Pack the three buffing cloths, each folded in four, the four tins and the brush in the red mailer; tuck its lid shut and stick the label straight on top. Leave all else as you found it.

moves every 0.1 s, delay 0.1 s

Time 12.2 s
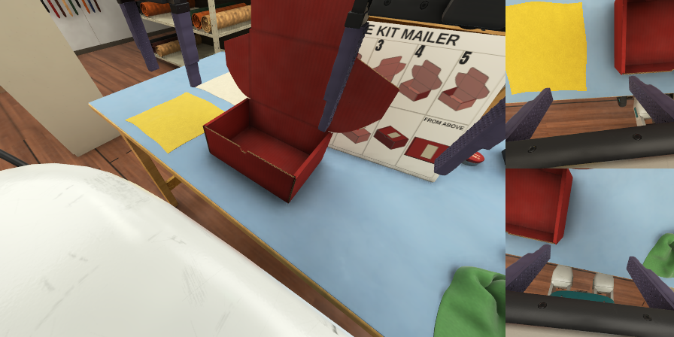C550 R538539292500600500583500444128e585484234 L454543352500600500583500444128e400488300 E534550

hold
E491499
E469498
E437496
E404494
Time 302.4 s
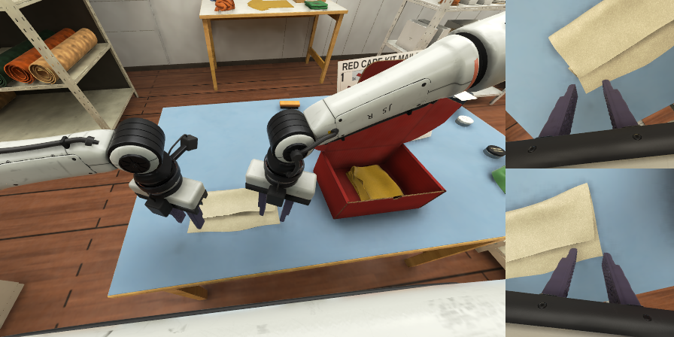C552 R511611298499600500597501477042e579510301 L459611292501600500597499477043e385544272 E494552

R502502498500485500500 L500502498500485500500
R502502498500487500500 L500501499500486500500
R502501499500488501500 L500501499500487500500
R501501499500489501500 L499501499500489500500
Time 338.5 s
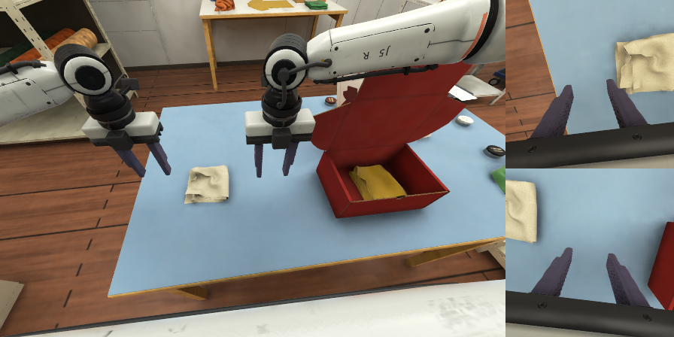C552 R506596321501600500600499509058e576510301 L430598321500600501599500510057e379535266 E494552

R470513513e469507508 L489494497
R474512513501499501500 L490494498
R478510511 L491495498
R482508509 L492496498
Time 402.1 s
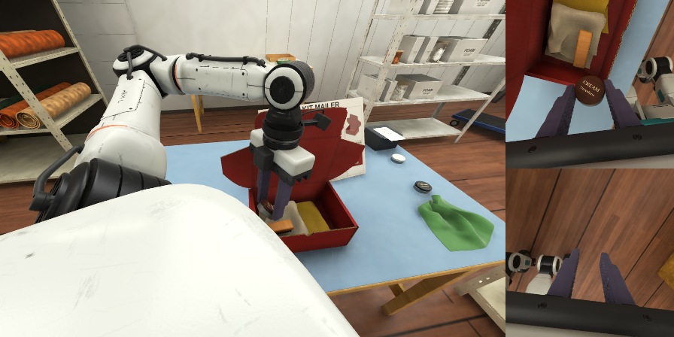C540 R616588189500600500546500411034e583523121 L507586314494600494555498416048e443523348 E560540

L506498499500500499500
L513497498501500498500
L522495496501500498500
L531492494502500497500
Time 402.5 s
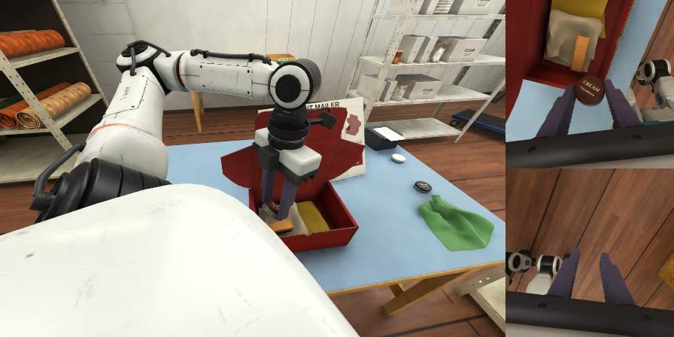C540 R616588189500600500546500411034e583523121 L513585313496600495554498416048e448519349 E560540

L538491493502500495500
L543490491502500494500
L544490491502500494500e537477493
L544491490503500495500
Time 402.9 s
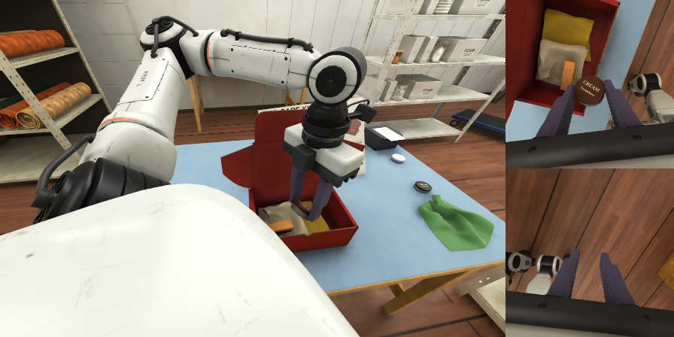C540 R616588189500600500546500411034e583523121 L531581309502600499554498416048e464510347 E560540

L542492490502500495500
L540494490502500496500
L540495489502500496500
L542496486502500496500
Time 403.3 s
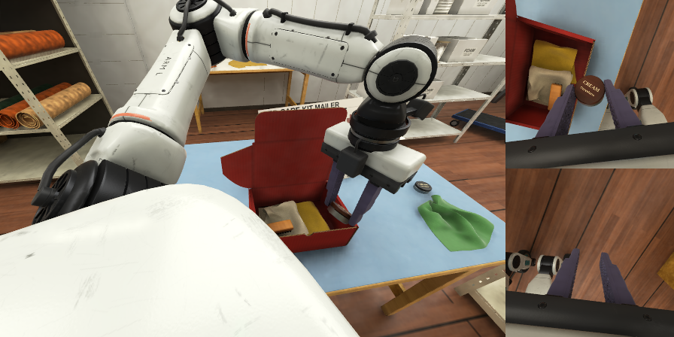C540 R616588189500600500546500411034e583523121 L549578305508600502554498416048e480504343 E560540

L542496485502500497500e537489482
L542497485503500497500
L539497486503500497500
L534498487502500497500
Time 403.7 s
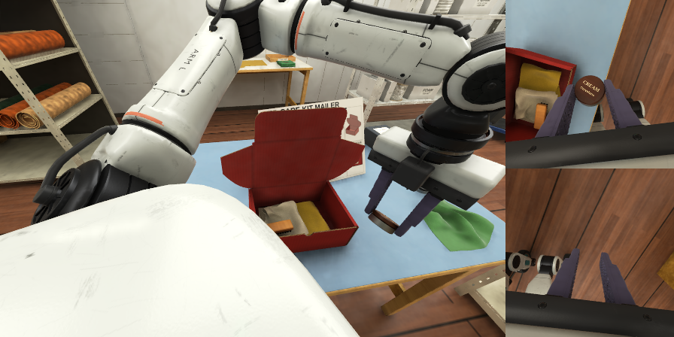C540 R616588189500600500546500411034e583523121 L567577298511599506554499416048e497500334 E560540

L525498490
L516498494
L507499497500500499500
L502500499
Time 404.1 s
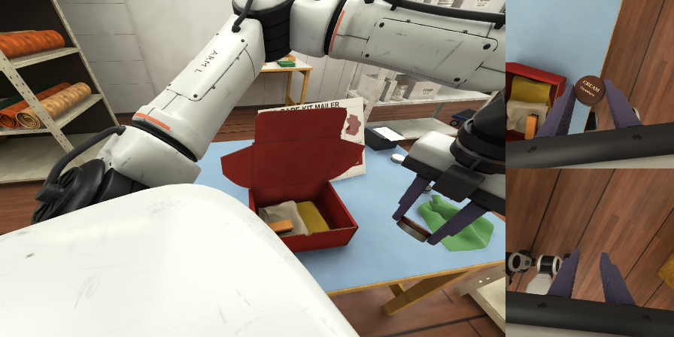C540 R616588189500600500546500411034e583523121 L575576295513599507554499416048e503500331 E560540

hold
hold
B501500496
B506500486
B512500470
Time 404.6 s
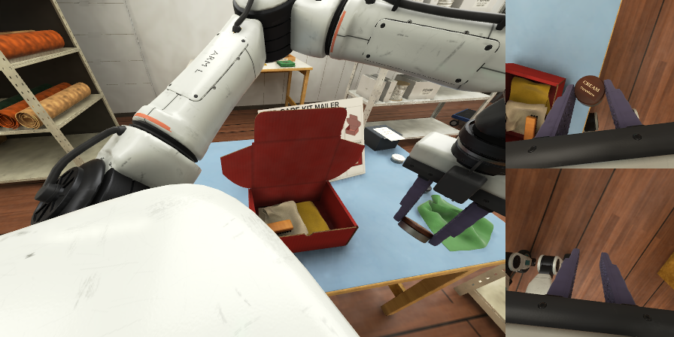C540 R616588189500600500546500411034e582524120 L575576295513599507554499416048e505500331 E560540

R501501499 B517499455
L502500499 B521499443
B525499435
B527498431
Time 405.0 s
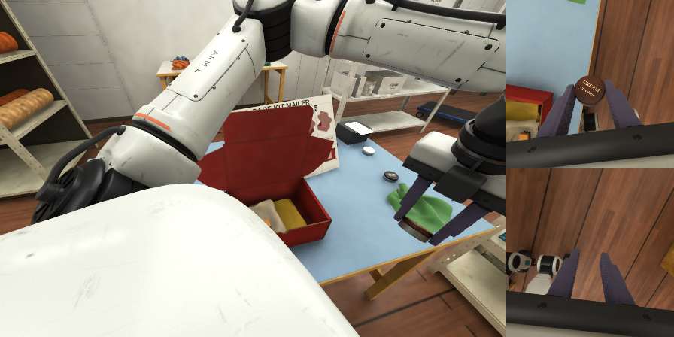C540 R616588188500600500546500411034e581524119 L575576295513599507554499416048e508500331 E560540

R500500500 B527498431
B525498434
B522499440
L499500500 B518499450
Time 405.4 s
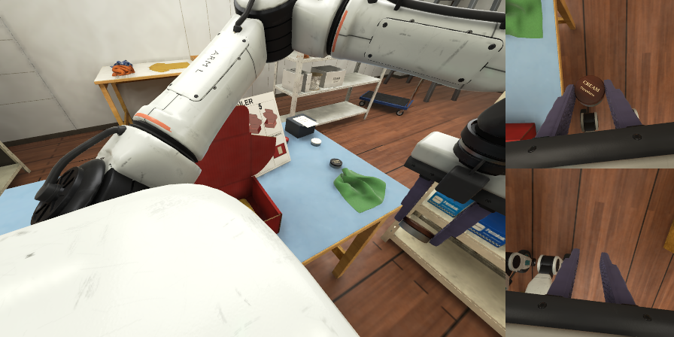C540 R615588188500600500546500411034e581524119 L575576295513599507554499416048e507500330 E560540

B513499464
B508500479
R500500501 L499499501 B504500493
B506500500
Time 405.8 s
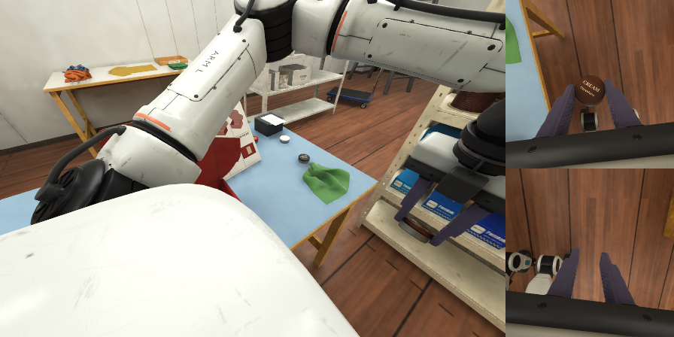C540 R615588188500600500546500411034e582524121 L575576295513599507554499416048e503500331 E560540

R500500501 L499500501 B512500501
B521500500
B530500499
B538500499
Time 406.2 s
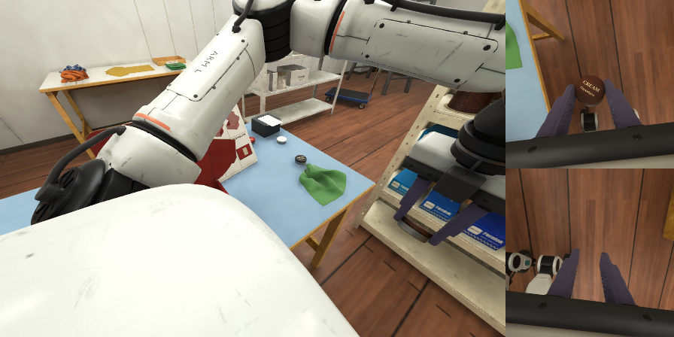C540 R616588189500600500546500411034e584524122 L575576295513599507554499416048e505500332 E560540

B544500499
B549500499
B555500499
B560500499
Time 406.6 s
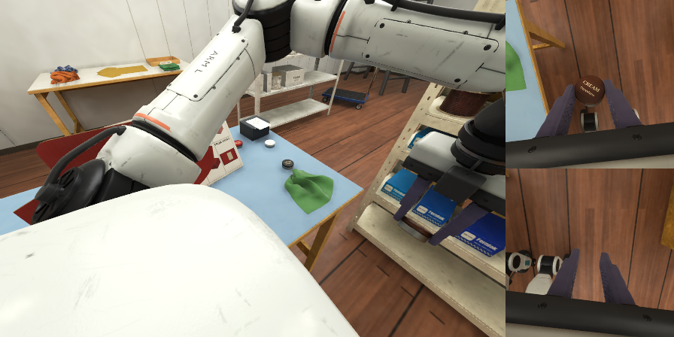C540 R616588189500600500546500411034e586524123 L575576295513599507554499416048e506500332 E560540

B564500499
B566500499
B568500499
B570500499
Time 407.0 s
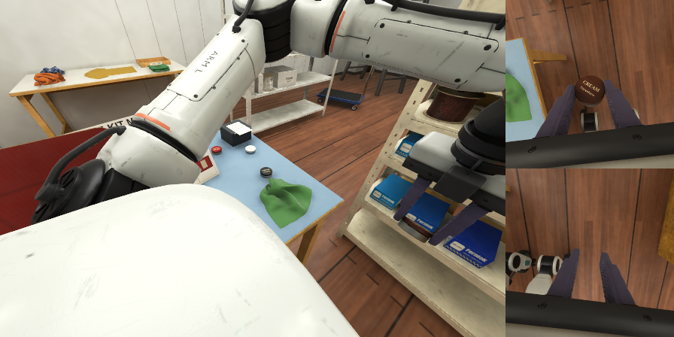C540 R616588189500600500546500411034e586524123 L575576295513599507554499416048e506500333 E560540

B571500499
B570500499
B568500499
B566500499
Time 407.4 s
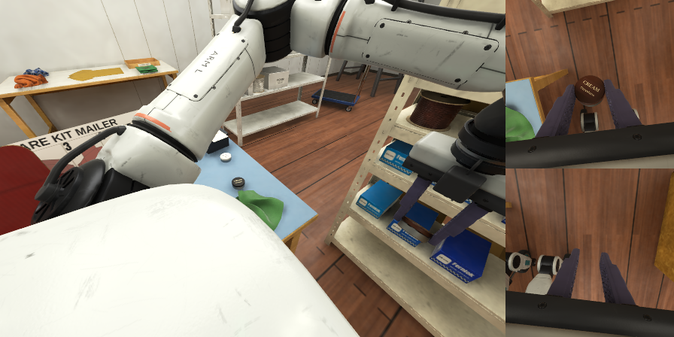C540 R616588189500600500546500411034e586524123 L575576295513599507554499416048e506500332 E560540

B563500499
B559500499
B554500499
B548500499
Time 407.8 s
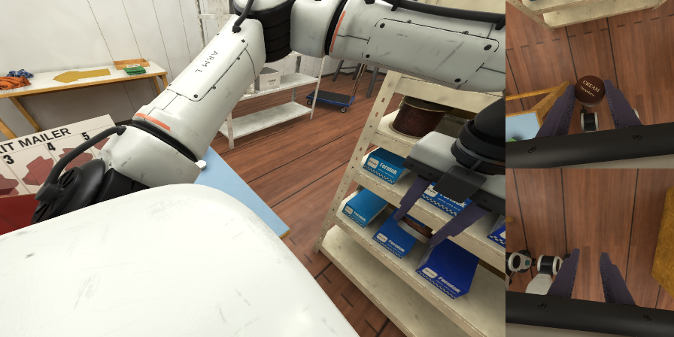C540 R616588189500600500546500411034e585523122 L575576295513599507554499416048e505500332 E560540

B542500499
B535500500
B528500500
B521500500
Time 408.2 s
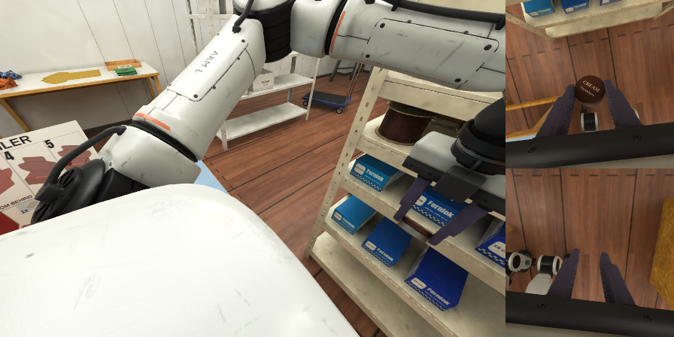C540 R615588189500600500546500411034e583523121 L575576295513599507554499416048e504500331 E560540

B513500500
hold
B500500503
B499500509
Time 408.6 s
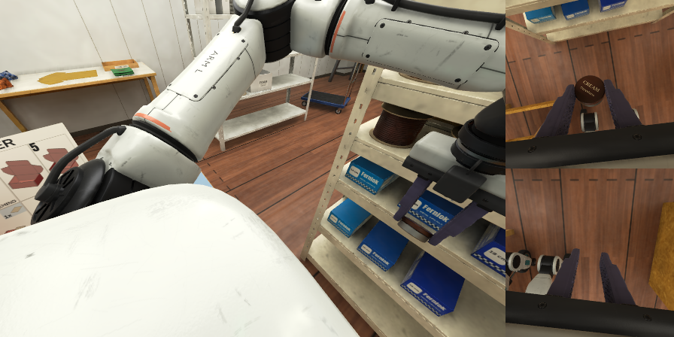C540 R616588189500600500546500411034e583523121 L575576295513599507554499416048e502500331 E560540

B499500516
B499500522
B499500528
R500499501 B498500535
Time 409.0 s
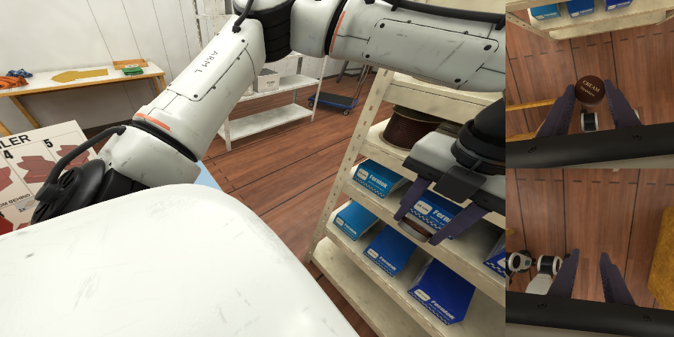C540 R616588189500600500546500411034e584524122 L575576295513599507554499416048e501500331 E560540

B498500541
L499500501 B497500547
B497499552
B496499557
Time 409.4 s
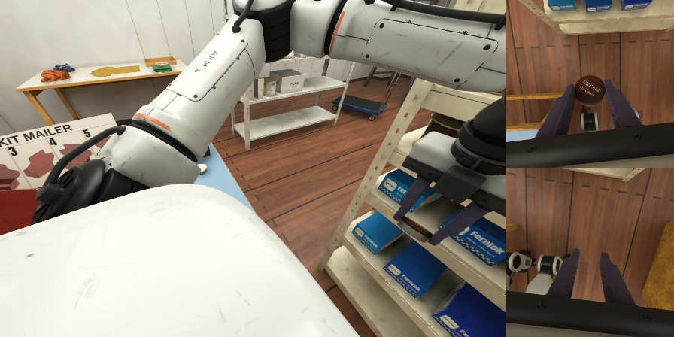C540 R616588189500600500546500411034e585523123 L575576296513599507554499416048e500500331 E560540

B496500561
R500500501 B496500565
B496500569
B495500573
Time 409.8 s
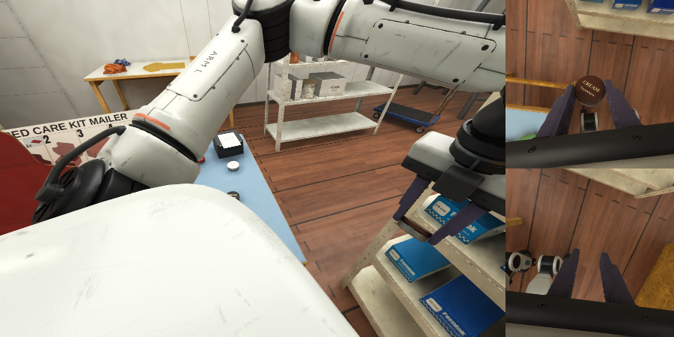C540 R616588189500600500546500411034e585523124 L575576296513599507554499416048e499500331 E560540

B495500576
L499499501501499500500 B495499579
B495499581
B495500582
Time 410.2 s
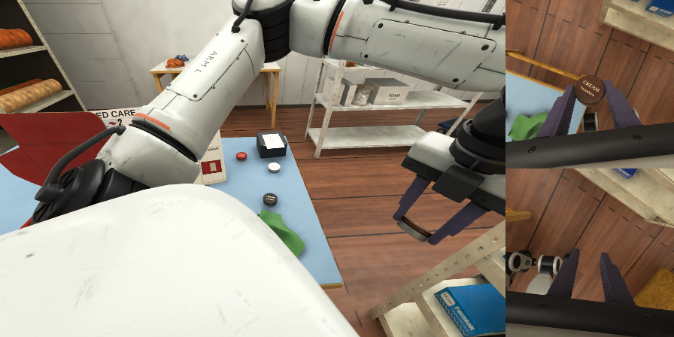C540 R616588189500600500546500411034e586523124 L574576296513599508555499416048e499500331 E560540

B495500583
B495500584
R500500500 B495499584
B494499583
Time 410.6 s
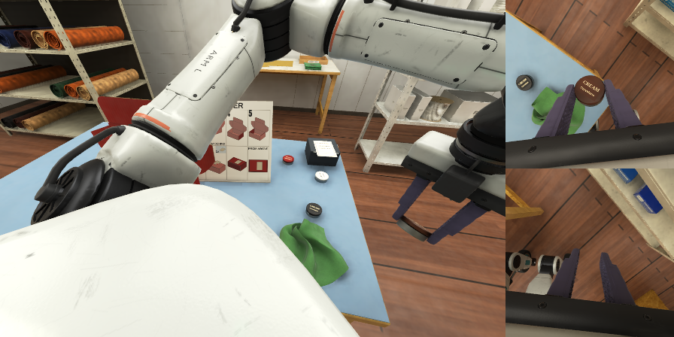C540 R616588189500600500546500411034e586523125 L574576296513599508555499416048e499500331 E560540

B494500582
B495500581
L500500500 B496500579
B495499576
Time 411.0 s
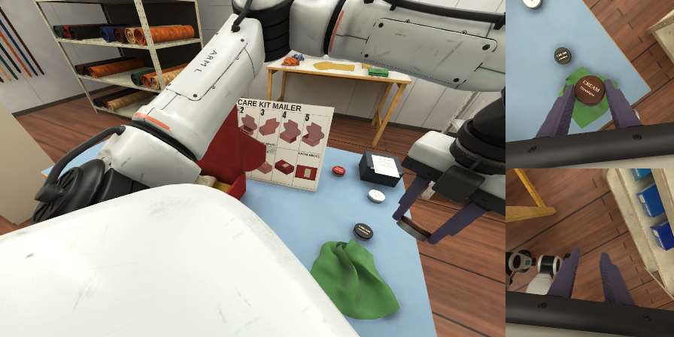C540 R616588189500600500546500411034e586523124 L574576296513599508555499416048e499500331 E560540

B495499573
B496500570
B496500566
B496500561
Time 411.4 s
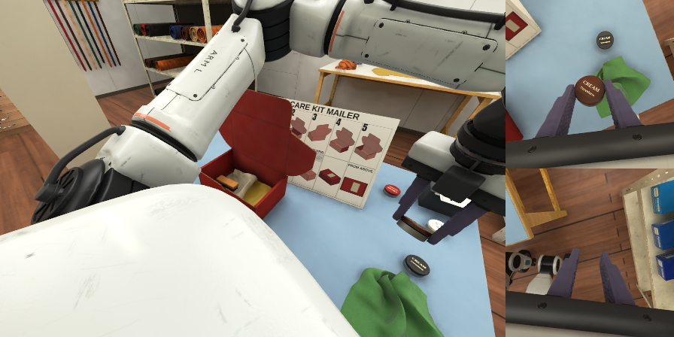C540 R616588189500600500546500411034e585523124 L575576296513599508555499416048e500500331 E560540

B496500556
R500500499 L500500499 B497500552
B497500547
B497500541
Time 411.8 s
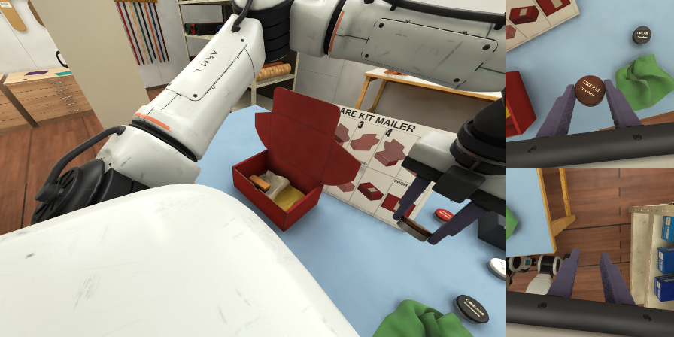C540 R616588189500600500546500411034e584523123 L575576296513599508555499416048e501500331 E560540

R499500499 L500499499 B498500534
B499500528
B499500522
L501500500 B499500516
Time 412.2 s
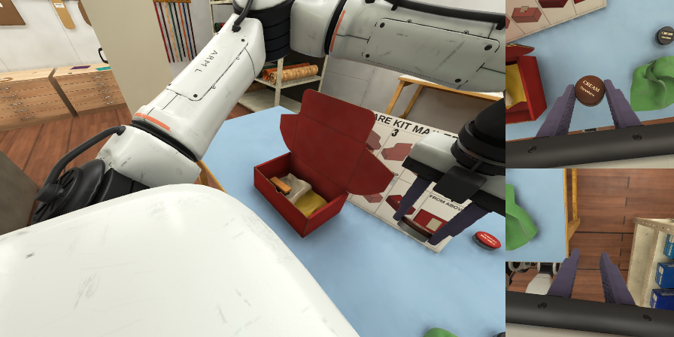C540 R616588189500600500546500411034e583523122 L575576295513599508555499416048e502500331 E560540

R500500499 B499500509
L500500499500501500500
hold
hold
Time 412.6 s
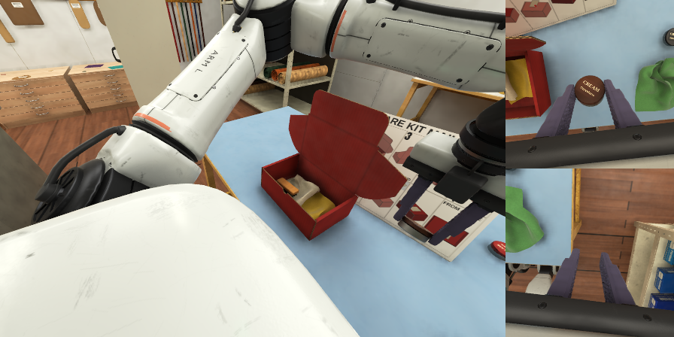C540 R616588189500600500546500411034e583524121 L575576295513599508554499416048e503500330 E560540

hold
E497501
E479504
E450509
E415515
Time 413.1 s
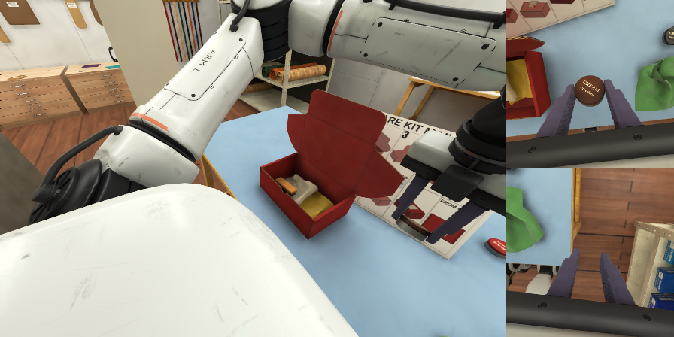C541 R617587194500600500550500413034e587523125 L571576299513599508558499418048e498500331 E558541

E387521
E368524
E363525
E372523
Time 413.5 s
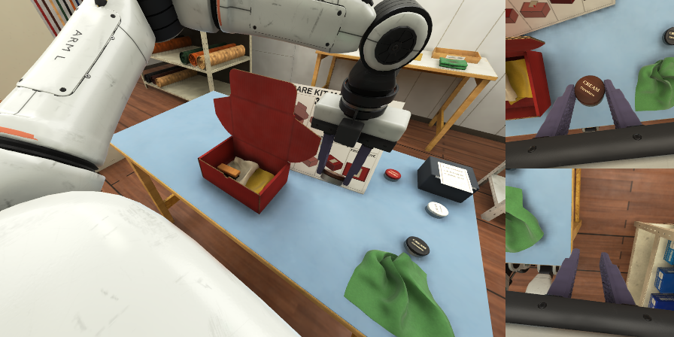C546 R618585254500600500584500446034e624521179 L529574325508599513589499455048e449498320 E530546

E395519
E429513
hold
hold
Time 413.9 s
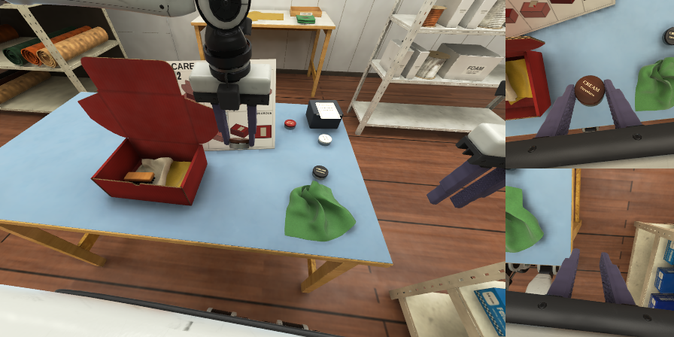C550 R595584303500600500599500487034e632519237 L484572330501599515600499497048e414496291 E505550

hold
hold
hold
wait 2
L495501500501500500500
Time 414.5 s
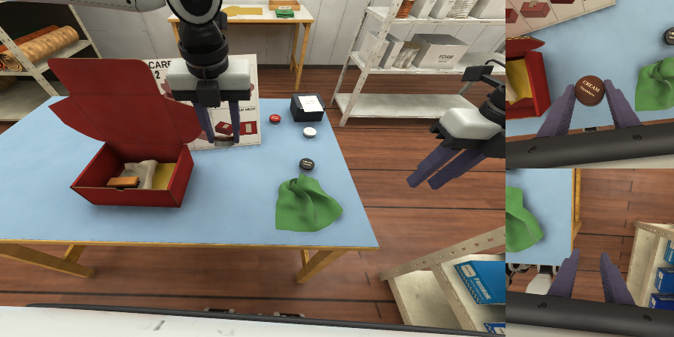C551 R593583306500600500600500490034e631519242 L481572330501599515600499500048e412496289 E503550

L488502500
L478503500502500500500
L470504500504500500500
L462506500505501500500
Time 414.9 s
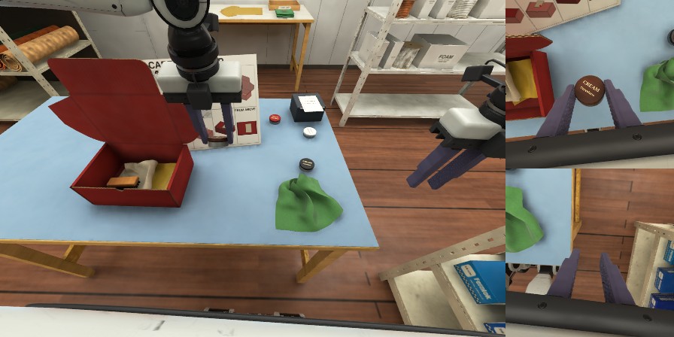C551 R593583306500600500600500490034e631519242 L474573330501598518600499500048e404497285 E503550

L456507500505501501500e463506479
L453508500505500501500e462508475
L453508500506500501500e461513473
L453509501506500501500e461517471
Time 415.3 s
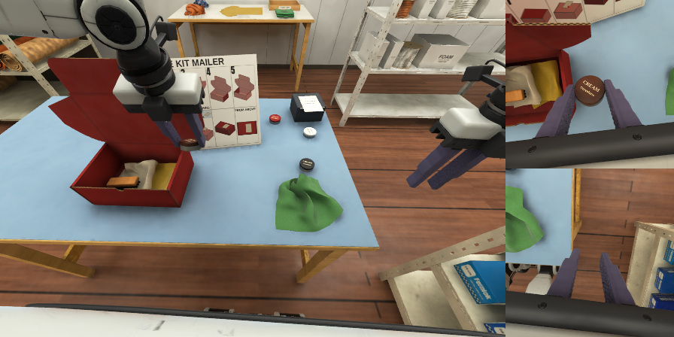C551 R593583306500600500600500490034e631519242 L455576330501596527600499499048e386502275 E503550

L455509502506500501500e466518471
L458509502506500501500e470520471
L460508502506500500500e473522470
L459507504506499500500e475524469
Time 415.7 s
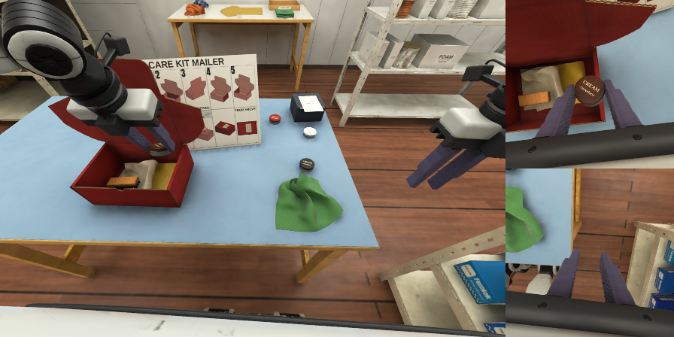C551 R593583306500600500600500490034e631519242 L435580330501593536600500498048e372511261 E503550

L457508505506499500500e478524467
L458509506506500500500e480530467
L459509507507500501500
L460511507507499501500
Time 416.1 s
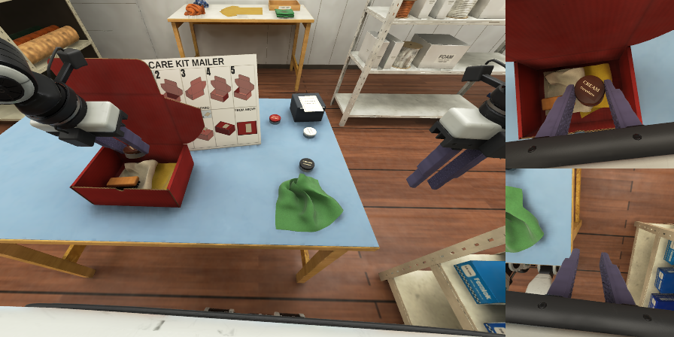C551 R593583306500600500600500490034e631519242 L417584333501590544600499498048e364524247 E503550

L465512508507500500500
L471513508507500500500
L478516509507500501500
L484524512508499500500
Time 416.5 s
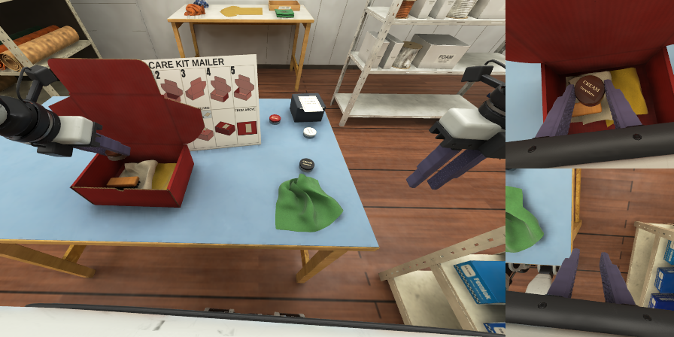C551 R593583306500600500600500490034e632519242 L403589336501584554600500498048e361531237 E503550

L488532515508499500500
L492533514506500500500
L496528512504500500500
L499516507503500500500
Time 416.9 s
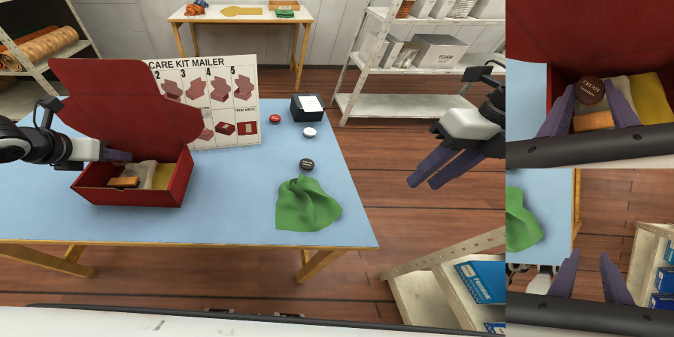C551 R593583306500600500600500490034e632519242 L398603342501579561600500499048e361533238 E503550

L500506502
hold
hold
L500503501
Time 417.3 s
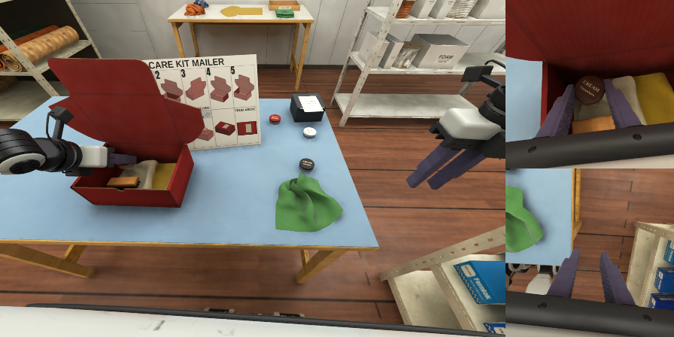C551 R593583306500600500600500490034e631519242 L398605343500578563600500499048e361533238 E503550

L500507502499500500500
L500510502
L500512501499500500500
L500513501499500500500
